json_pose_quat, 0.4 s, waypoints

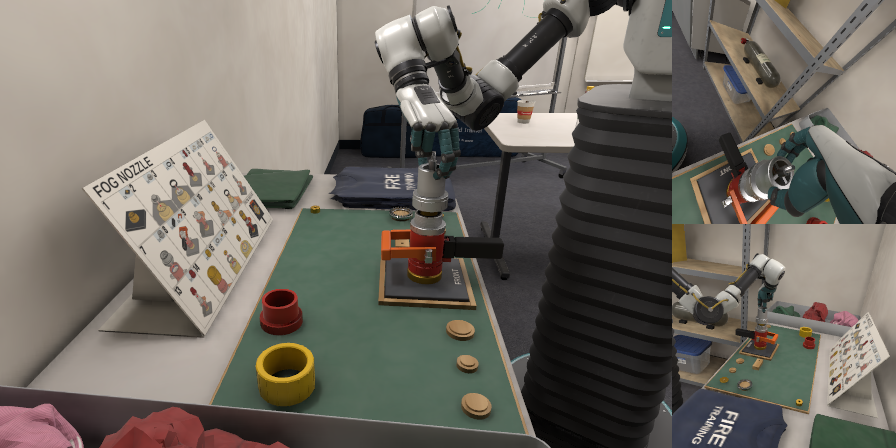R 495 -295 247, -1 0 -100, 49 87 0, 40, tips 15 18 124, 23 73 125, 5 73 125, -11 43 56, -22 42 51. Base. Camera 1201 31 490, -72 -55 -42, -60 80 -2
{"arm": {"position": [0.495, -0.295, 0.247], "rotation": [0.003, -0.252, -0.968, 0.002], "gripper": 0.040, "thumb": [0.015, 0.018, 0.124], "index": [0.023, 0.073, 0.125], "middle": [0.005, 0.073, 0.125], "ring": [-0.011, 0.043, 0.056], "little": [-0.022, 0.042, 0.051]}, "base": [0.000, 0.000, 0.000]}

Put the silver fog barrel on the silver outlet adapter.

{"arm": {"position": [0.495, -0.296, 0.225], "rotation": [-0.002, -0.252, -0.968, -0.001], "gripper": 0.025, "thumb": [0.016, 0.043, 0.118], "index": [0.022, 0.059, 0.123], "middle": [0.006, 0.060, 0.121], "ring": [-0.011, 0.042, 0.056]}}
